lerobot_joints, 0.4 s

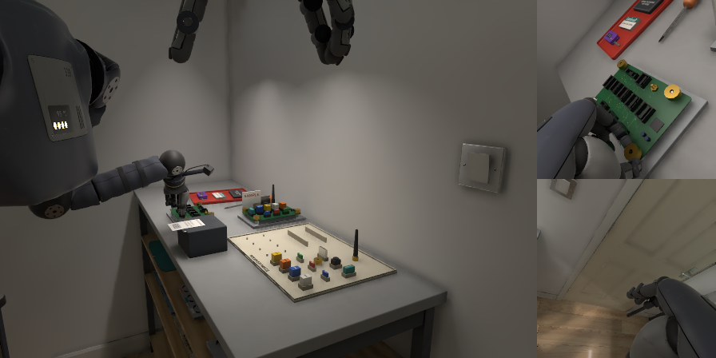R joints 118 73 -77 131 91 -95 58, 400 -271 454, 0 0 -100, 100 0 0, 96, tips 15 -12 123, 21 106 124, 4 106 125, -13 107 122, -28 104 102. L joints -31 13 44 122 -3 -89 64, 185 565 43, -1 0 -100, 10 -100 0, 7, tips 16 -31 124, 16 -61 124, 6 -44 69, -10 -40 60, -21 -40 55. Torso joints 820. Base. Camera 390 -574 414, 6 97 -21, 100 -6 0
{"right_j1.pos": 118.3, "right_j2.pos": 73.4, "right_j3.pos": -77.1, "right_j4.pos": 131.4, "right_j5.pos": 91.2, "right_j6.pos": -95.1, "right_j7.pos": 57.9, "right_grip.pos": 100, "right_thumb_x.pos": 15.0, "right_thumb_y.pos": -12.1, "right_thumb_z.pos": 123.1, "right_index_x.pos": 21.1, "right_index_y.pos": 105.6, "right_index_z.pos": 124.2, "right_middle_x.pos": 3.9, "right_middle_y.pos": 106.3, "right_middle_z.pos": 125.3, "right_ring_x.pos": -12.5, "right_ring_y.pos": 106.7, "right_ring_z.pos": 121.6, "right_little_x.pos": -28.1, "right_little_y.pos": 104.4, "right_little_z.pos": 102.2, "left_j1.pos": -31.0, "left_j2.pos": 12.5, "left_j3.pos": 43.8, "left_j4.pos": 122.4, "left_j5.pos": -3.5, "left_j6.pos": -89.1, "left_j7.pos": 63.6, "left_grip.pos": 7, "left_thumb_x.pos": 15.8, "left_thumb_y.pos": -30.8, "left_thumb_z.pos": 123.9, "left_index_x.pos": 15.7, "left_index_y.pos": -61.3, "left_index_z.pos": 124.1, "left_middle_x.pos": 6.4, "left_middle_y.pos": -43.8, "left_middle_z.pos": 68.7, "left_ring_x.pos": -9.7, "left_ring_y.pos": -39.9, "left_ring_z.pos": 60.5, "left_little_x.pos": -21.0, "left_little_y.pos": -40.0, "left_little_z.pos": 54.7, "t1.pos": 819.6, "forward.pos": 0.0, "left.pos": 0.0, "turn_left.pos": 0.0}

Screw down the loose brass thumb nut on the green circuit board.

{"right_j1.pos": 118.3, "right_j2.pos": 73.2, "right_j3.pos": -77.1, "right_j4.pos": 131.5, "right_j5.pos": 91.2, "right_j6.pos": -95.1, "right_j7.pos": 58.0, "right_grip.pos": 100, "right_thumb_x.pos": 14.9, "right_thumb_y.pos": -12.0, "right_thumb_z.pos": 123.1, "right_index_x.pos": 21.1, "right_index_y.pos": 105.6, "right_index_z.pos": 124.3, "right_middle_x.pos": 3.9, "right_middle_y.pos": 106.3, "right_middle_z.pos": 125.3, "right_ring_x.pos": -12.6, "right_ring_y.pos": 106.7, "right_ring_z.pos": 121.6, "right_little_x.pos": -28.2, "right_little_y.pos": 104.3, "right_little_z.pos": 102.2, "left_j1.pos": -55.9, "left_j2.pos": 22.0, "left_j3.pos": 47.1, "left_j4.pos": 120.0, "left_j5.pos": 30.9, "left_j6.pos": -51.4, "left_j7.pos": 30.7, "left_grip.pos": 0, "left_thumb_x.pos": 16.1, "left_thumb_y.pos": -42.9, "left_thumb_z.pos": 120.2, "left_index_x.pos": 17.0, "left_index_y.pos": -53.4, "left_index_z.pos": 121.4, "left_middle_x.pos": 6.4, "left_middle_y.pos": -43.8, "left_middle_z.pos": 65.7, "left_ring_x.pos": -9.8, "left_ring_y.pos": -40.0, "left_ring_z.pos": 58.3, "left_little_x.pos": -21.2, "left_little_y.pos": -40.8, "left_little_z.pos": 52.1, "t1.pos": 819.7, "forward.pos": 0.0, "left.pos": 0.0, "turn_left.pos": 0.0}
